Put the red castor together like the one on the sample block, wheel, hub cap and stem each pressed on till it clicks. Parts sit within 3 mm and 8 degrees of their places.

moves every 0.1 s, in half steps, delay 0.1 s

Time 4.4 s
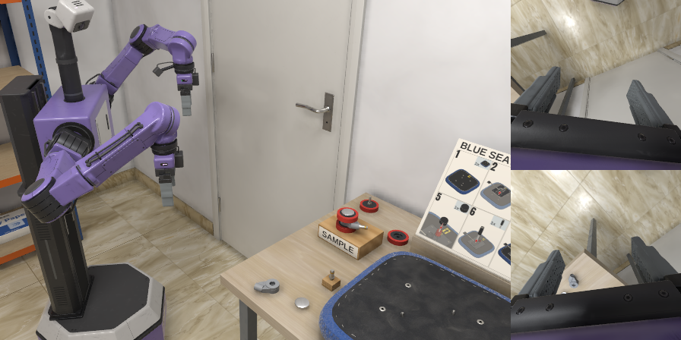C528 R442667519500600500488500599094e374652489 L441647626500600500488500599094e395602695

hold
R500496500 L500496500
R500486500e500486500 L500486500e500486500
R500470500e500470500 L500470500e500470500
R500454500e500454500 L500454500e500454500
R498442500e502446500 L498442502e498448498
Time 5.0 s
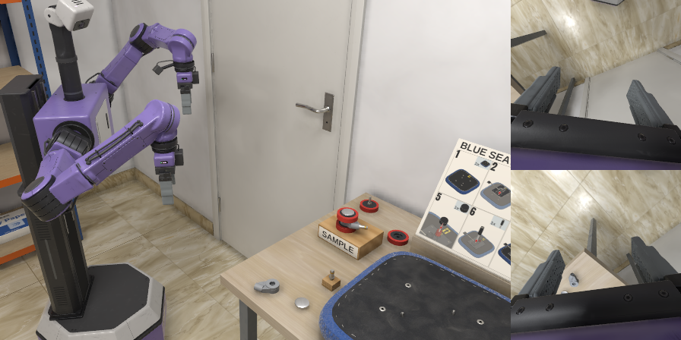C528 R442665519500600500488500599094e374650489 L442644626500600500488500599094e395600695

R498440500e502446500 L498440502e498446498
R498442502e502446500 L500442500e498448498
R500446500e500448500 L500446500e500448498
R500448500e500448500 L500450500e500448500
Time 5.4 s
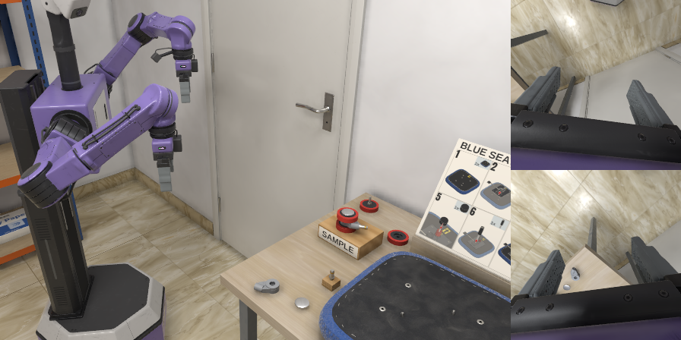C528 R442653519500600500488500599094e374638490 L441633626500600500488500599094e395588695

R500448500e500448500 L500448500e500448500
R500450502e500450500 L500450500e500450500
R500450502e500450500 L500448500e500450500
R500452500e500452500 L500452502e500450502
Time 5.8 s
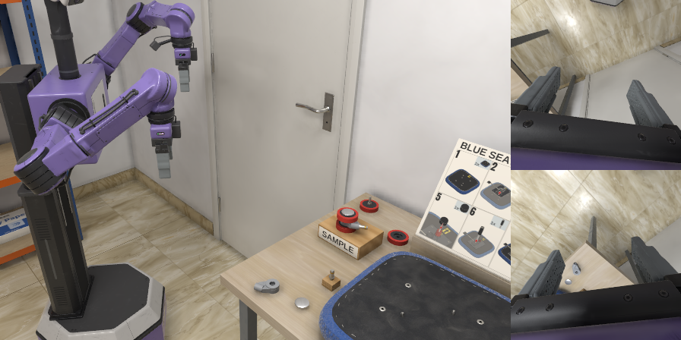C528 R442645519500600500488499599094e375631490 L441625626500600500488500599094e395581695

R500450500e500450500 L500450502e500450502
R500452500e498452500 L500454500e502452502
R500460500e496456500 L500460500e504454502
R500474500e496470498 L500476500e504466504
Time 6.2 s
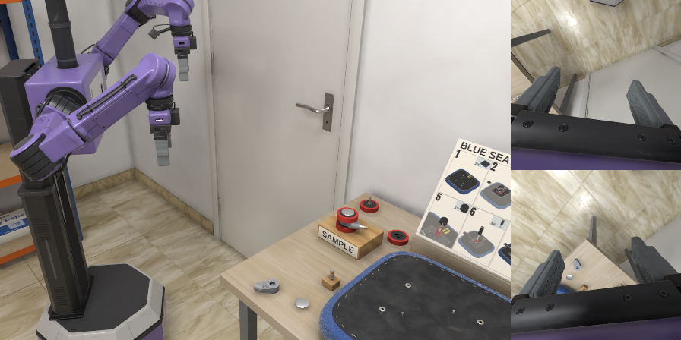C528 R442635519500600500488499599094e374620490 L441615626500600500488500599094e395570695

hold
hold
R500500500
hold
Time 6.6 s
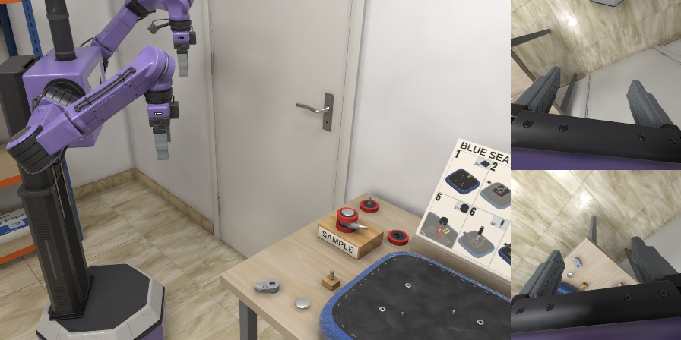C528 R442633519500600500488499599094e374618489 L441613626500600500488500599094e395568695

hold
hold
B506500494
B517500482
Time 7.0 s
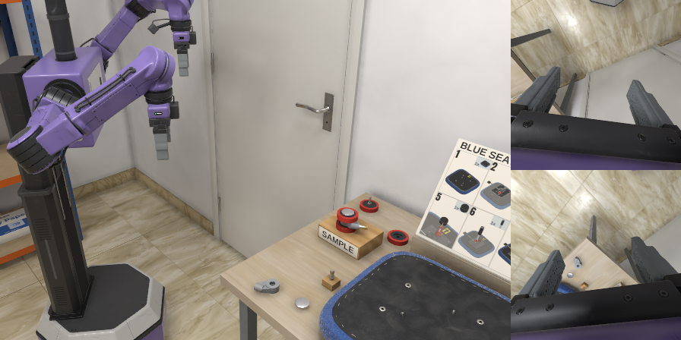C528 R441633519500600500489500599094e374618489 L442613626500600500489500599094e396568695

B531499468
R508504498 B543498456
L512504496 B553497446
B561497438
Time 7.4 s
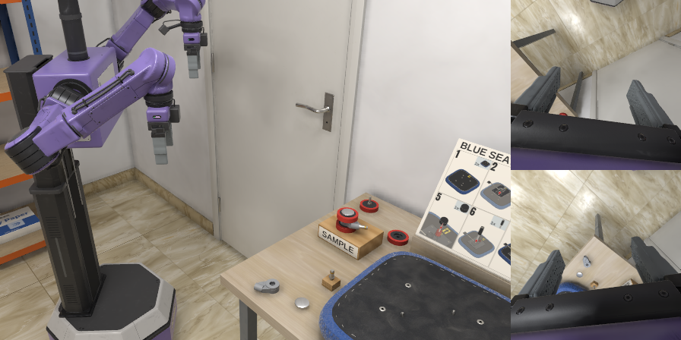C528 R445633508500600500500500600094e375619487 L457613615500600500500500600094e420568689

R500500498 B567496432
R498500498 B570496429
L500500498 B570495428
B567496432
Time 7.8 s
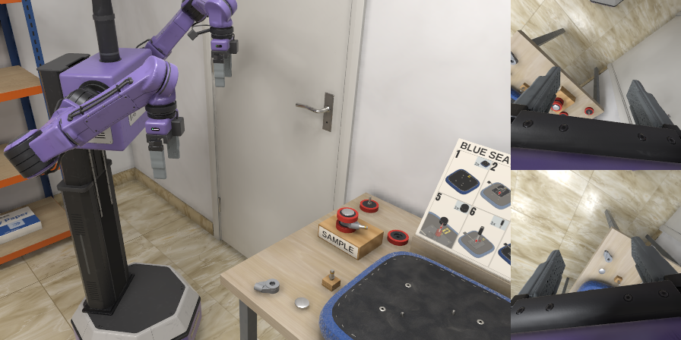C528 R448633492500600500517500599094e375619484 L479613595500600500517500599094e449568676

B562496436
B555497445
B545498454
B534499467
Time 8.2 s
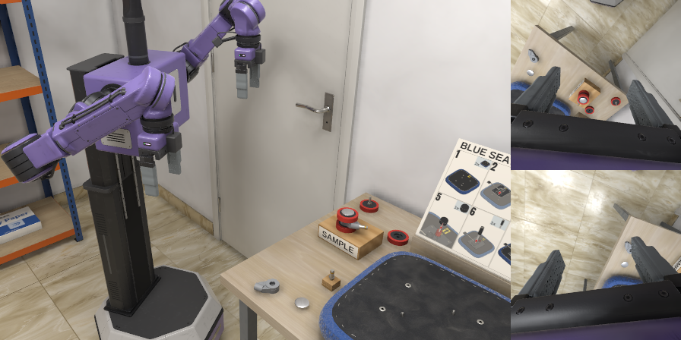C528 R449634475500600501534499594094e375619479 L497613570500600500534500594094e483568656

R498496504 B521499479
L496496506 B510499493
R498496504 B511499508
L496496508 B522500522
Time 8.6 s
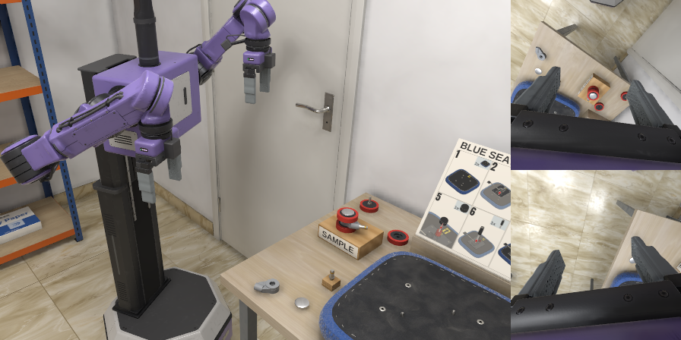C528 R450633470500600501538499593094e378618477 L502613563500600500538500593094e495568647

R506500502 B538501535
B551502547
R520506498 B560502553
B564503557
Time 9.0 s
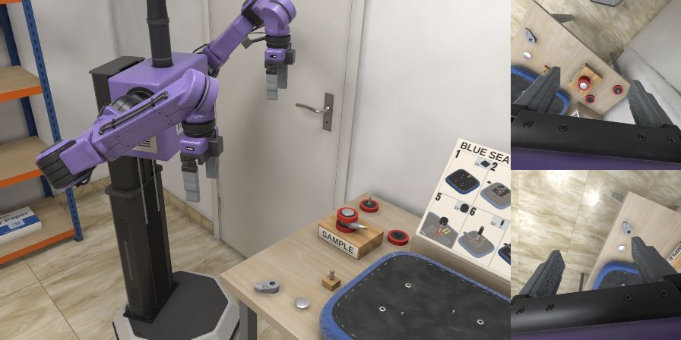C528 R484633469500600501527499596094e410618468 L525613568500600500527500596094e508568651

B564503557
B559503553
L496498504 B550502544
B537501534
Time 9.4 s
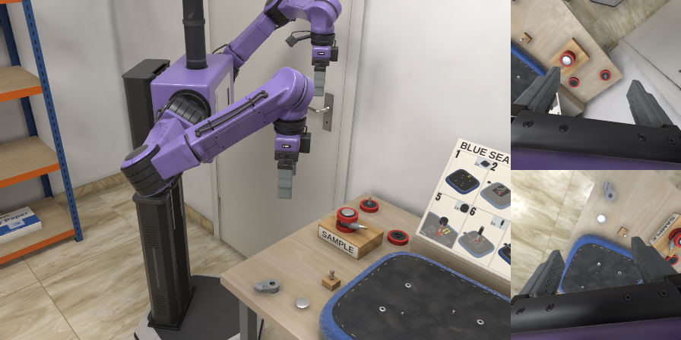C528 R527633475499600500513500599094e453618463 L553613579500600500513500599094e524568657

B522501520
R488496498
hold
hold
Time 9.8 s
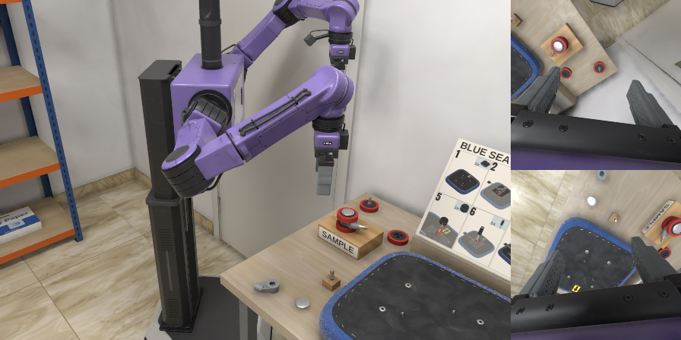C528 R537633478499600500509500600094e464618463 L559613582500600500509500600094e527568660

hold
hold
hold
L500500500
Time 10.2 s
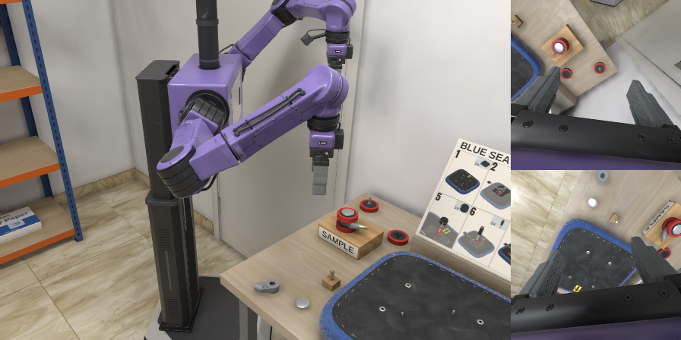C528 R536633477500600501509500600094e463618463 L558613582500600500509500600094e527568659

hold
hold
hold
hold
